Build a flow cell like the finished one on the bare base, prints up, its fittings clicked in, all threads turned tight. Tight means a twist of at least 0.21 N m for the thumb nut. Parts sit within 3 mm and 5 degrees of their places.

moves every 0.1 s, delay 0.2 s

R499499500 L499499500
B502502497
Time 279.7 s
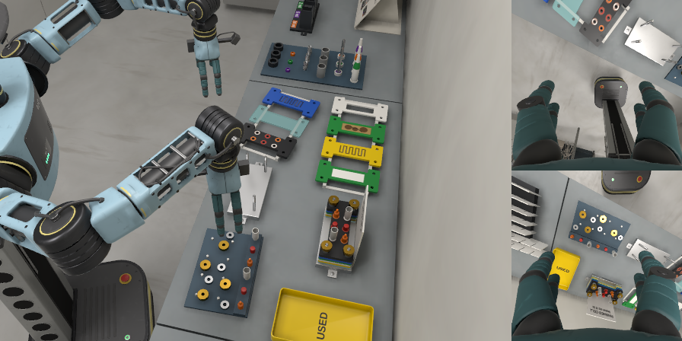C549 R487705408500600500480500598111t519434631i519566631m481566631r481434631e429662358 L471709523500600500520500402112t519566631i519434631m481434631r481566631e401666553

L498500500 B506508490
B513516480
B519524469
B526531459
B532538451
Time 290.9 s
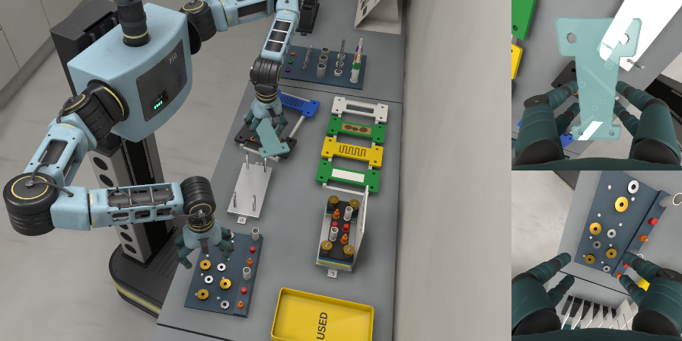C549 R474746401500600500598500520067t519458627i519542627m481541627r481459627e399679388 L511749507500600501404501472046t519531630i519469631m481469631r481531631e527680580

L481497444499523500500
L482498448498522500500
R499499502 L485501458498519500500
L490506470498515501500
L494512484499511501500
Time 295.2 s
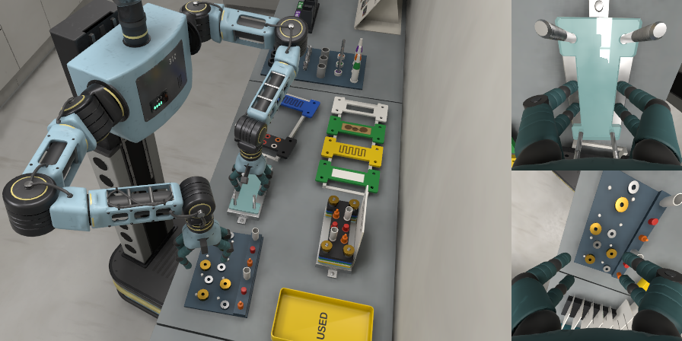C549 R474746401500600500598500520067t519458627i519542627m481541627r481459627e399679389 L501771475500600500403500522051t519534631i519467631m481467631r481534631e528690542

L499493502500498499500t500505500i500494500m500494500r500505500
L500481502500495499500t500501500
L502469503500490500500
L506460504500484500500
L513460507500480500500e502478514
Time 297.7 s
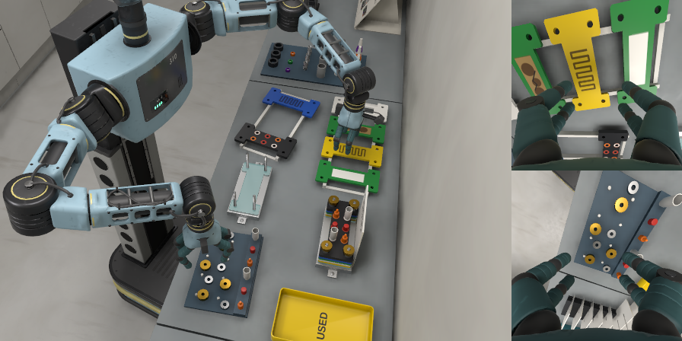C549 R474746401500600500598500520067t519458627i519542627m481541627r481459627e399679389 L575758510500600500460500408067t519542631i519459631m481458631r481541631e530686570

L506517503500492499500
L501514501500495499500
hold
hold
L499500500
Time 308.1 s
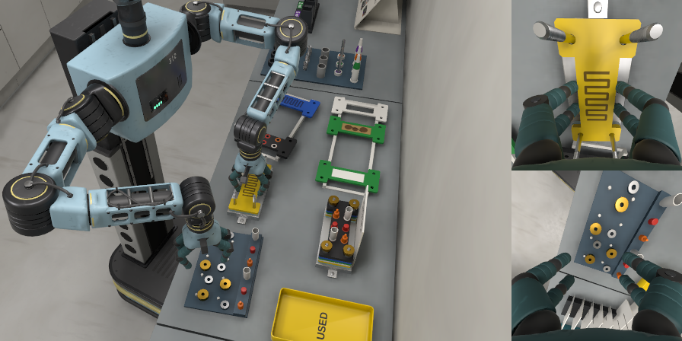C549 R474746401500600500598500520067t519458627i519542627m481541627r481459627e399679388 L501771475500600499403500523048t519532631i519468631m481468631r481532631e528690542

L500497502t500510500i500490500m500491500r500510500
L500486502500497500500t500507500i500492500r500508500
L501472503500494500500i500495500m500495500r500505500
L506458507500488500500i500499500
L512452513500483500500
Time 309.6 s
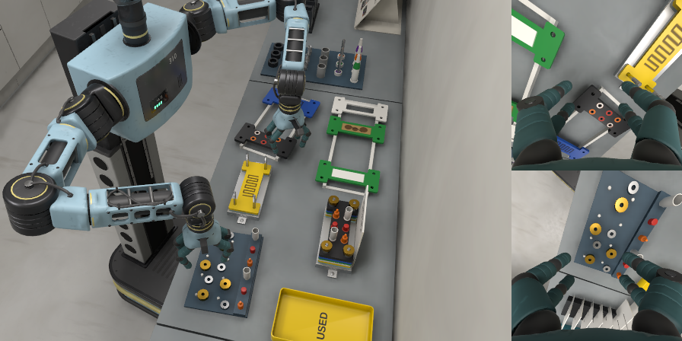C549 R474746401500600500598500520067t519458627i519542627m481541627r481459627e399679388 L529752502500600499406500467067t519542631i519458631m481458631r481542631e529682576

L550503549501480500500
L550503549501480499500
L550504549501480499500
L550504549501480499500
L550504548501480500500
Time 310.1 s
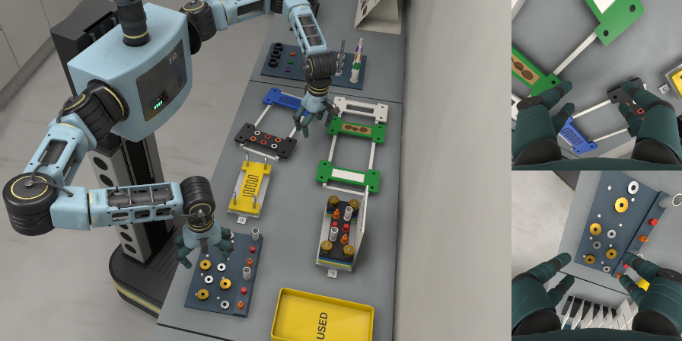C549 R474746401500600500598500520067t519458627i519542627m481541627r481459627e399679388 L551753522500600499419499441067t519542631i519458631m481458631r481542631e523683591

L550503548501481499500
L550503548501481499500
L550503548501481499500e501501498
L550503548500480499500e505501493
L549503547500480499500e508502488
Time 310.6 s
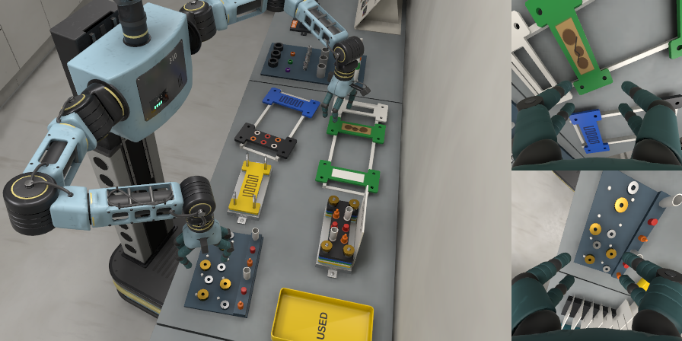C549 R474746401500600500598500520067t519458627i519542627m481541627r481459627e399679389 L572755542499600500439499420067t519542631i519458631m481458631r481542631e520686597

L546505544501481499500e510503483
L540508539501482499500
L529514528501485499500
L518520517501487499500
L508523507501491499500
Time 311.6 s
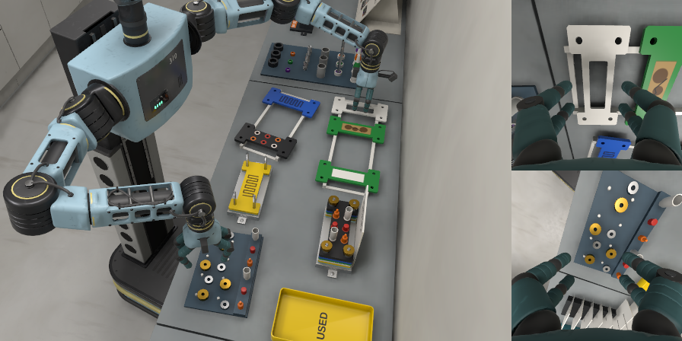C549 R474746401500600500598500520067t519458627i519542627m481541627r481459627e399679388 L595765564499600500474500403067t519542631i519458631m481458631r481542631e525690588

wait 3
L498499499
hold
L498499499
hold
hold
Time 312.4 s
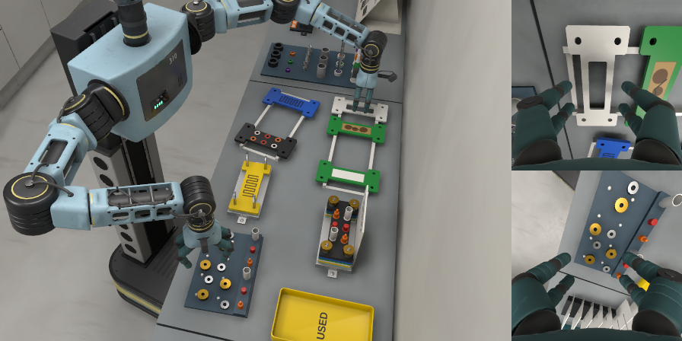C549 R474746401500600500598500520067t519458627i519542627m481541627r481459627e399679389 L595766564500600500474500403067t519542631i519458631m481458631r481542631e524690588

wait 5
L499509500
L499519500
L498524500
L498520500
L498512500
L499505500
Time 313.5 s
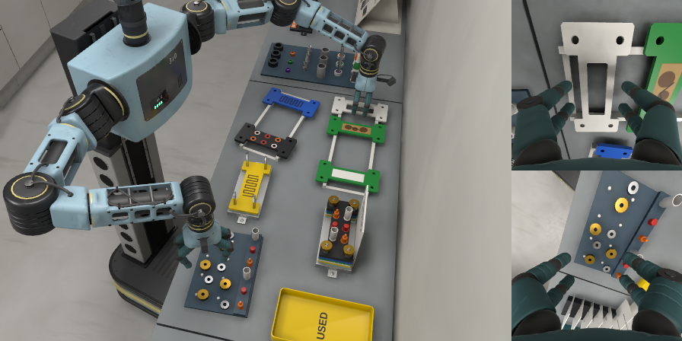C549 R474746401500600500598500520067t519458627i519542627m481541627r481459627e399679389 L595770563500600500474500403067t519542631i519458631m481458631r481542631e525693587

hold
Lt500493500i500506500m500506500r500494500
Lt500497500i500503500m500503500r500497500
Lt500490500i500515499m500515499r500485499
Lt500495500i500505500m500505500r500495500
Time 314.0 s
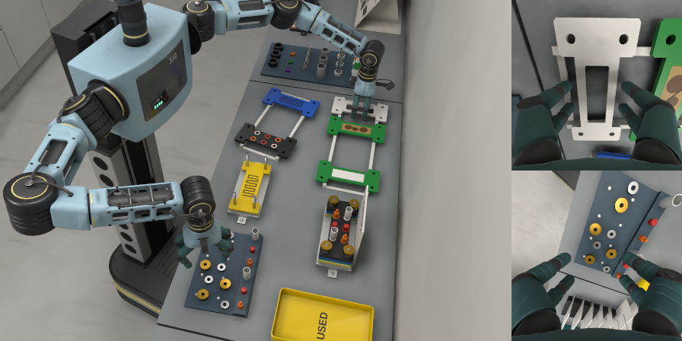C549 R474746401500600500598500520067t519458627i519542627m481541627r481459627e399679388 L594774563500600500474500403064t519540631i519460631m481459631r481541631e525694586

Lt500495500i500505500m500505500r500495500
Lt500495499i500508499m500508499r500491499
Lt500487497i500522495m500522495r500478495
Lt500479494i500533489m500533489r500468489
Li500533489m500533489r500467489
Lt500481495i500531489m500531489r500469489
Lt500483496i500529491m500529491r500471491
Li500528491m500528491r500473491
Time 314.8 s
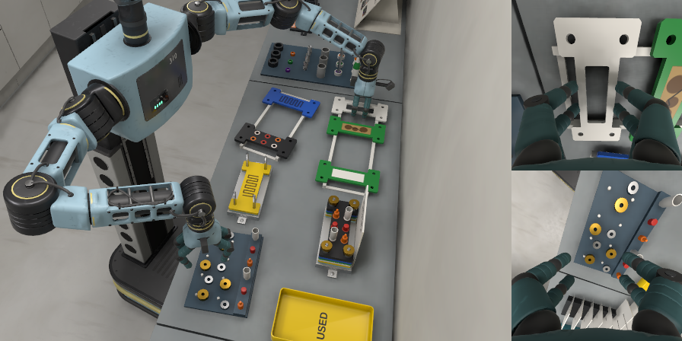C549 R474746401500600500598500520067t519458627i519542627m481541627r481459627e399679389 L594774563500600500474500403046t519531630i519469631m481469631r481531631e525694586

Lt500484497i500527492m500527492r500474492
Li500526492m500526492
Lt500485497
L498492500r500475493
L498480500500502500500
L496471498500505500500
L491470493500508500500m500525493
L482475484500512500500
L470483473500515500500
L460488464500518500500
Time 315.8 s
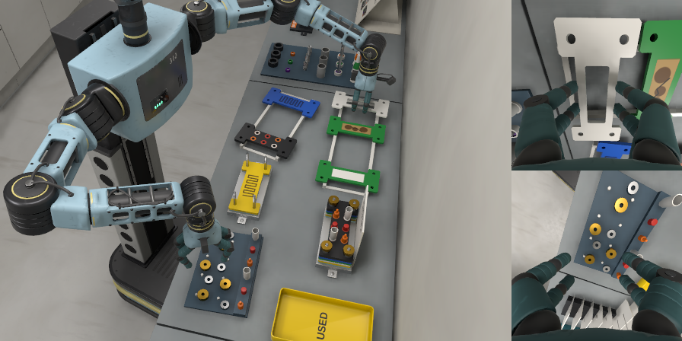C549 R474746401500600500598500520067t519458627i519542627m481541627r481459627e399679388 L594767563500600500470500405046t519531630i519469631m481469631r481531631e524691589

L453490458500520500500
L450491455500522500500e495493508
L449491453500522501500e497493504
L448492453500522501500e501494498
L448492453500522501500e504495493
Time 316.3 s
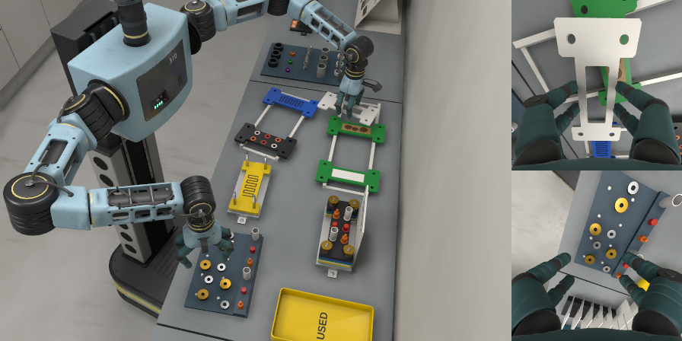C549 R474746401500600500598500520067t519458627i519542627m481541627r481459627e399679388 L579761548501600500447501415046t519531630i519469631m481469631r481531631e520687596

L448491453499522501500e505495491
L448491453499522501500e508494485
L448491453499522501500
L448492453500522501500
L448492452500522501500
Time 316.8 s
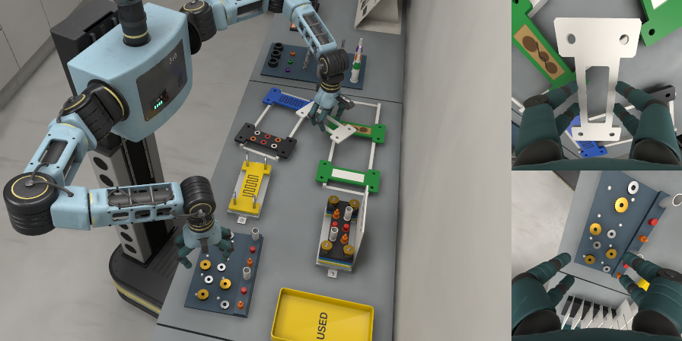C549 R474746401500600500598500520067t519458627i519542627m481541627r481459627e399679388 L558757529501600500423501436046t519531630i519469631m481469631r481531631e521685594

L448492452500522501500
L448491453499522501500
L448491453499522501500
L448491453499522501500e511493455
L448492453500522501500e509491448
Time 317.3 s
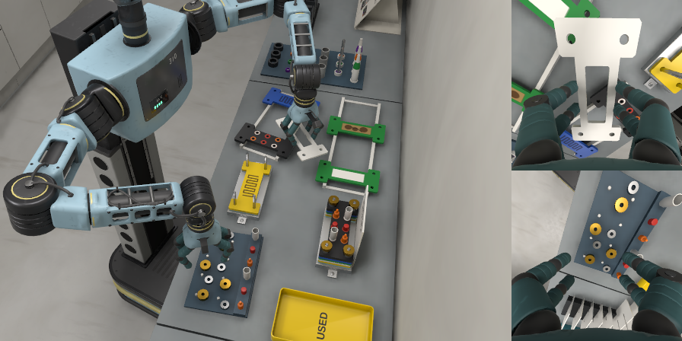C549 R474746401500600500598500520067t519458627i519542627m481541627r481459627e399679388 L536754509501600501407501464046t519531630i519469631m481469631r481531631e527683583

L449492453500522501500
L449492454500522501500
L451492456499521500500
L455492460499519500500
L463496467499517501500
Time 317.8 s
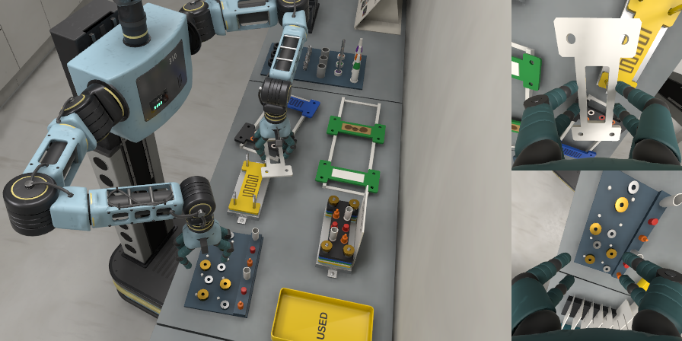C549 R474746401500600500598500520067t519458627i519542627m481541627r481459627e399679388 L515751489501600501400501495046t519531630i519469631m481469631r481531631e530680562

L474502477499513501500
L484509487499510501500
L493515495499507500500
L497514499499505500500
L499509501
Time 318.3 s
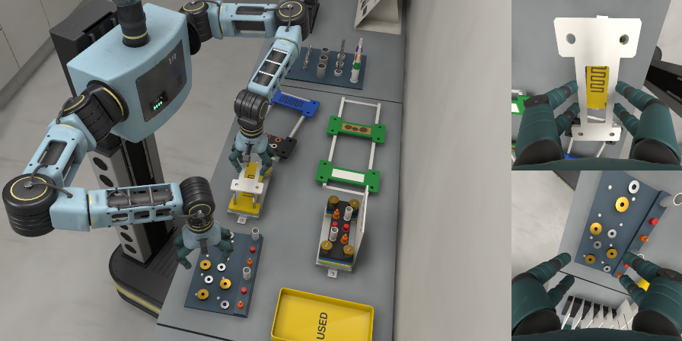C549 R474746401500600500598500520067t519458627i519542627m481541627r481459627e399679388 L501750475500600501402500518046t519531630i519469631m481469631r481531631e528680545

hold
hold
hold
hold
hold
L500500502
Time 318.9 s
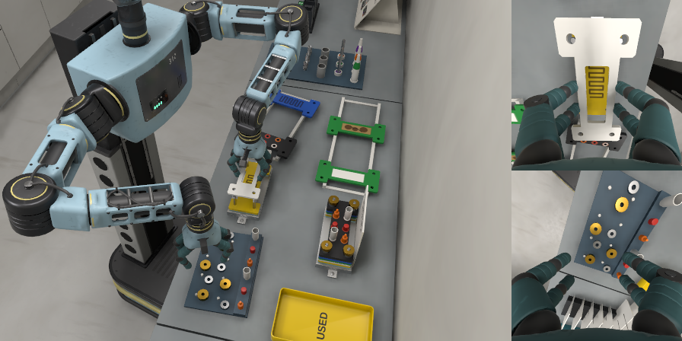C549 R474746401500600500598500520067t519458627i519542627m481541627r481459627e399679389 L500754475500600500403500522046t519531630i519469631m481469631r481531631e528682544

L501500503
hold
hold
hold
L499499501
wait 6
L500502501
L500504501
L500507501
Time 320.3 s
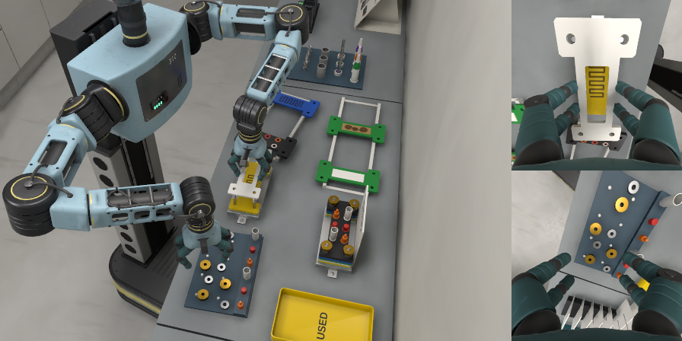C549 R474746401500600500598500520067t519458627i519542627m481541627r481459627e399679389 L501754475500600500403500522046t519531630i519469631m481469631r481531631e529682544

L499508501
L499514501
L500520501
L500526502
L500527502
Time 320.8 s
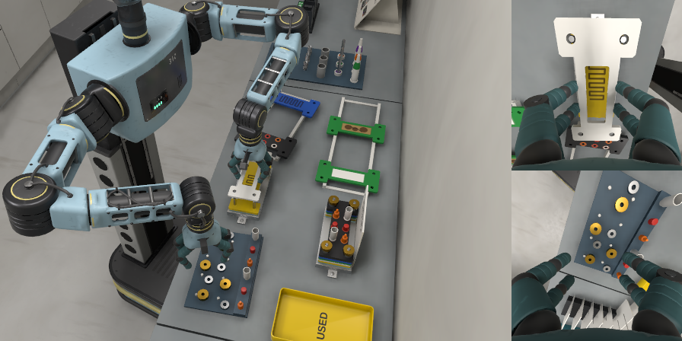C549 R474746401500600500598500520067t519458627i519542627m481541627r481459627e399679389 L501757475500600500403500522046t519531630i519469631m481469631r481531631e529683544

L499524502
L499518501
L499511501
hold
hold
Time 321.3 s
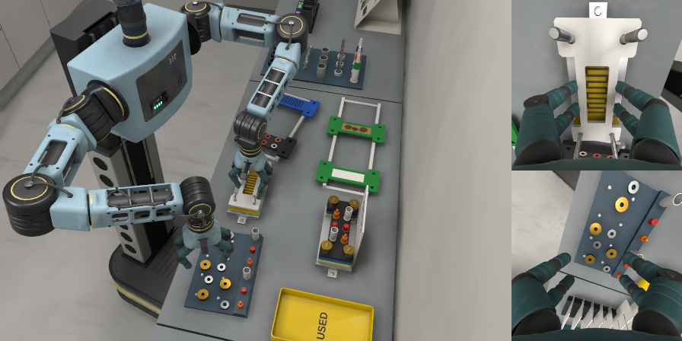C549 R474746401500600500598500520067t519458627i519542627m481541627r481459627e399679389 L501768475500600500403500522046t519531630i519469631m481469631r481531631e528689542

hold
L500500502t500489498i500520495m500520495r500481495
Lt500496500i500507499m500507499r500493499
Lt500501500i500499500m500499500r500501500
L499500501t500503500i500497500m500497500r500503500
Lt500505500i500495500m500495500r500505500
L500498501t500509500i500490500m500490500r500510500
Re502500500 L501491501500496500500t500507500i500492500m500492500r500508500e500492501
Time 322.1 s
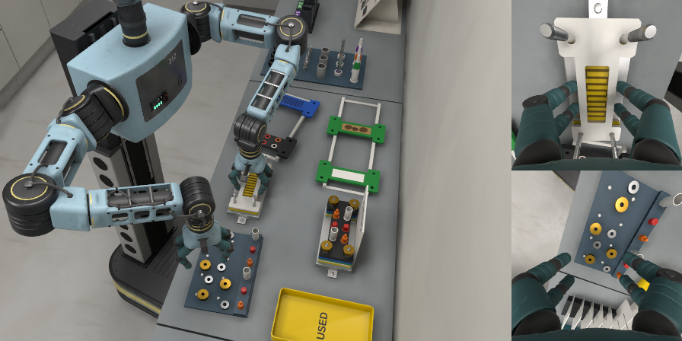C549 R474746401500600500598500520067t519458627i519542627m481541627r481459627e399679389 L501769475500600500403500522051t519533631i519467631m481467631r481533631e528690542

L503482502500491500500i500495500m500495500r500505500
L509476503500485500500r500501500
L515474504500481500500
L523478505500478500500
L530483506500476500500
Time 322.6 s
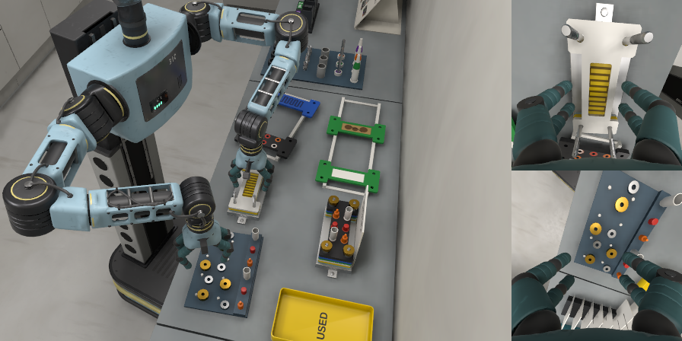C549 R474746401500600500598500520067t519458627i519542627m481541627r481459627e399679389 L502765475500600500401500514067t519541631i519458631m481458631r481542631e529686543

L537489507500476500500
L541493508500476500500
L545497509500476500500
L546499510500476500500
L547500510500476500500
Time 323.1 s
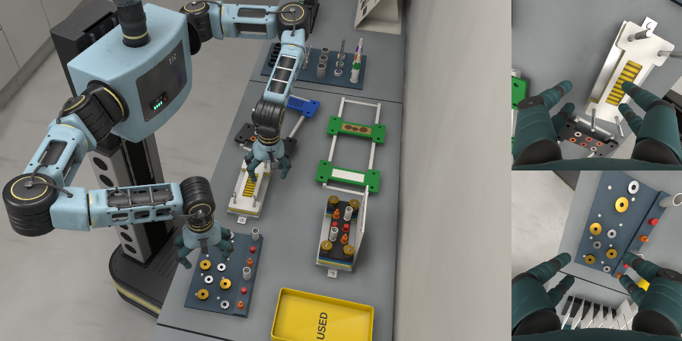C549 R474746401500600500598500520067t519458627i519542627m481541627r481459627e399679389 L515758477500600500402500481067t519542631i519458631m481458631r481541631e530684550

L548501510500477499500
L548501509500477499500
L548501509500476499500
L547500509500476499500
L547500509500476499500
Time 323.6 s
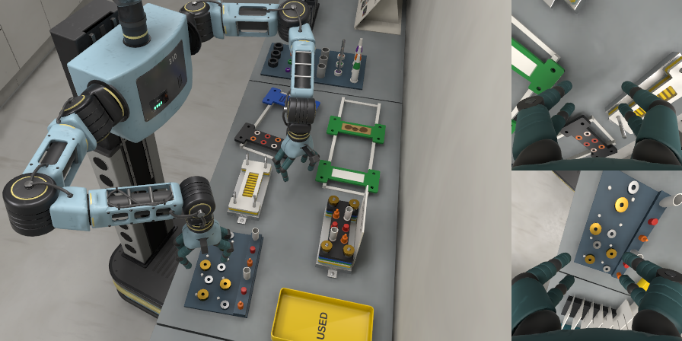C549 R474746401500600500598500520067t519458627i519542627m481541627r481459627e399679389 L535758481500600500414500449067t519542631i519458631m481458631r481541631e530685555

L547500509500476499500
L548501509500476499500
L548501509500476499500
L547501509500477499500
L543501509500478499500
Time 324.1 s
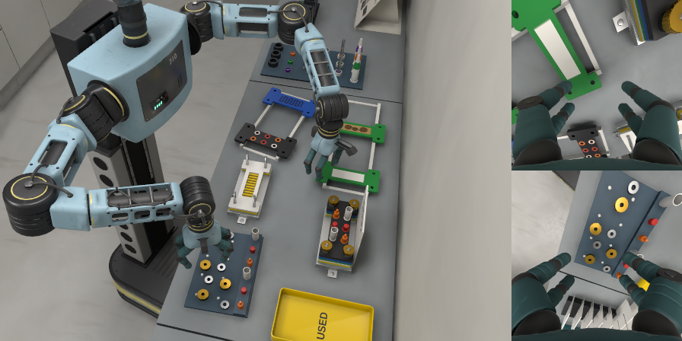C549 R474746401500600500598500520067t519458627i519542627m481541627r481459627e399679389 L555758484500600500437500422067t519542631i519458631m481458631r481541631e530687555

L537503508500480499500
L526508506499483499500
L516512503499486499500
L507515501500490499500
L502515501500493499500
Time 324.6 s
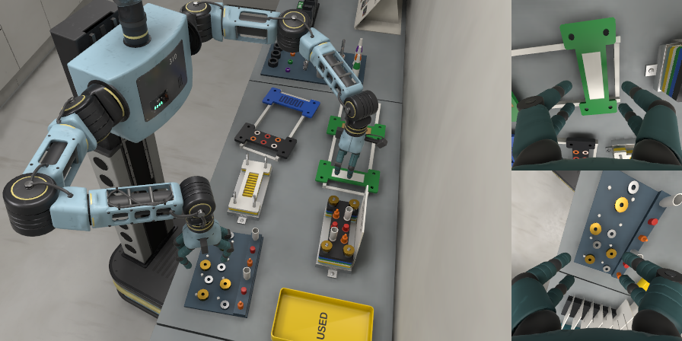C549 R474746401500600500598500520067t519458627i519542627m481541627r481459627e399679389 L572760487499600500465500406067t519542631i519458631m481458631r481541631e530690550

L499510501
hold
hold
hold
hold
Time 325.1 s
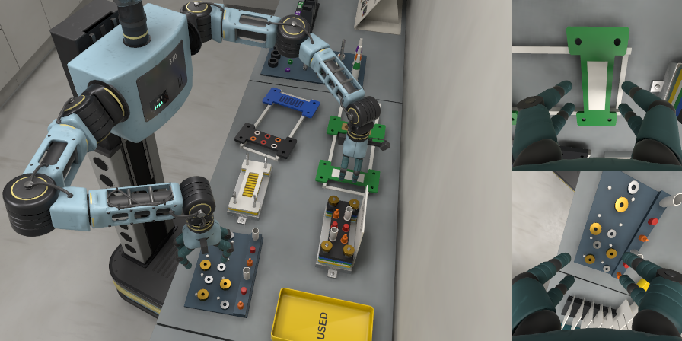C549 R474746401500600500598500520067t519458627i519542627m481541627r481459627e399679389 L574765487500600500474500403067t519542631i519458631m481458631r481541631e529693548

hold
hold
hold
L499499501
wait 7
L499510501
L498520501
L498525501
L499521501
L499513501
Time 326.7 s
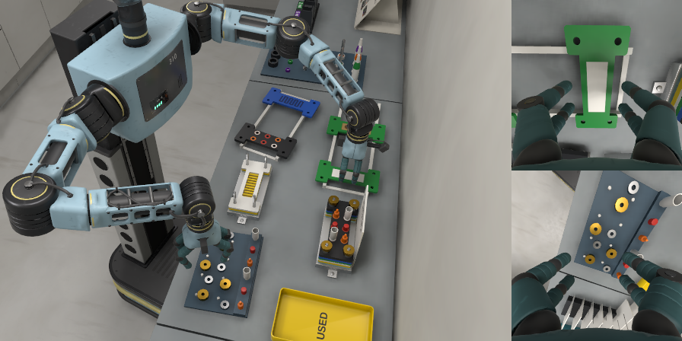C549 R474746401500600500598500520067t519458627i519542627m481541627r481459627e399679389 L574768487500600500474500403067t519542631i519458631m481458631r481541631e529694547

hold
hold
Lt500493500i500506500m500506500r500494500
Lt500497500i500503500m500503500r500496500
Lt500490500i500515499m500515499r500485499
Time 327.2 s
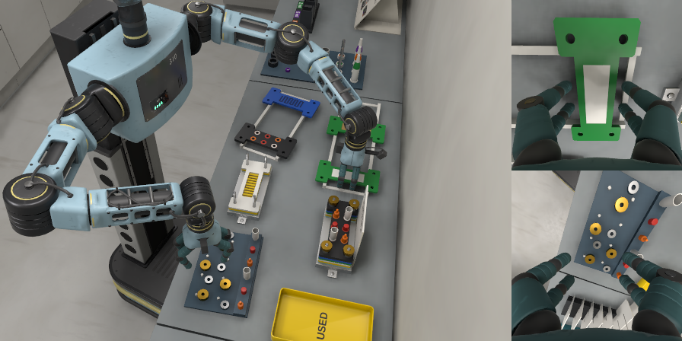C549 R474746401500600500598500520067t519458627i519542627m481541627r481459627e399679389 L574774487500600500474500403067t519542631i519458631m481458631r481541631e529697546

Lt500495500i500505500m500505500r500495500
Lt500495500i500505500m500505500r500495500
Lt500495500i500508499m500508499r500491499
Lt500487498i500522495m500522495r500478495
Lt500480494i500533489m500533489r500467489
Lt500480494i500533489m500533489
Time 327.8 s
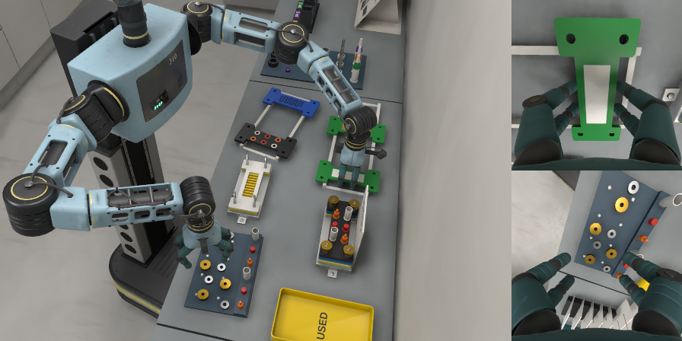C549 R474746401500600500598500520067t519458627i519542627m481541627r481459627e399679389 L574774487500600500474500403048t519532631i519468631m481468631r481532631e529697546

Lt500482495i500530490m500530490r500470490
Lt500484496i500527491m500527491r500473491
Lt500485496i500526492m500526492r500475492
Lt500486497i500525493m500525493r500476493
Li500524493m500524493
Li500525493m500525493r500475493
L499493501500501500500
L499481501500504500500
L498468501500509500500e502483505
L494460501500515500500e503478508
L489458500500520500500e504477509
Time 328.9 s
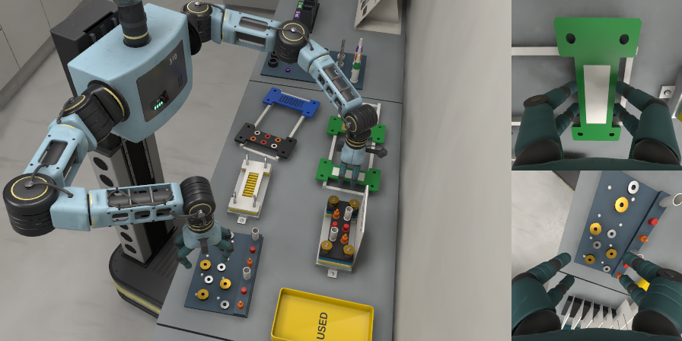C549 R474746401500600500598500520067t519458627i519542627m481541627r481459627e399679389 L574771487500600500472500404046t519531630i519469631m481469631r481531631e529696546

L483461499500523500500e502479511
L477467498500524500500
L470474497500524501500
L463481495500524501500
L456487494500524501500
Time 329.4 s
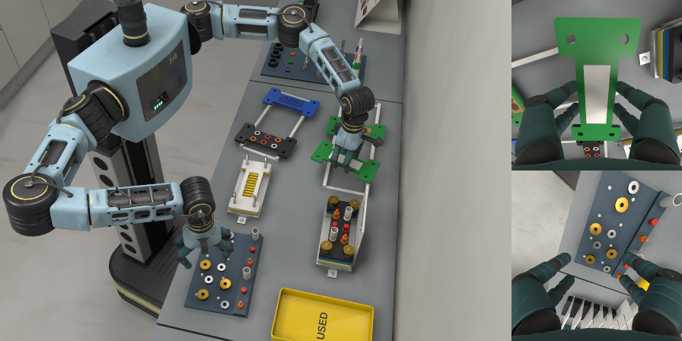C549 R474746401500600500598500520067t519458627i519542627m481541627r481459627e399679389 L568755486501600500445500416046t519531630i519469631m481469631r481531631e530687552

L451492493500525501500
L448495493500525501500
L447496492500525501500
L446497492500524500500
L446497493500524500500
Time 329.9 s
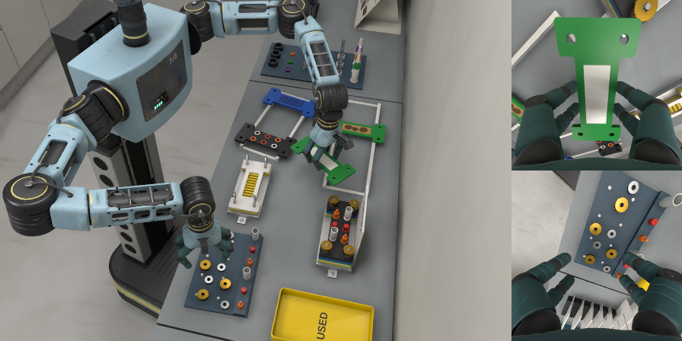C549 R474746401500600500598500520067t519458627i519542627m481541627r481459627e399679389 L550750483500600500419500441046t519531630i519469631m481469631r481531631e530683557

L446498493500524501500
L446497493500524501500
L446497492500524501500e498494485
L446497492500524501500
L446497492500525501500
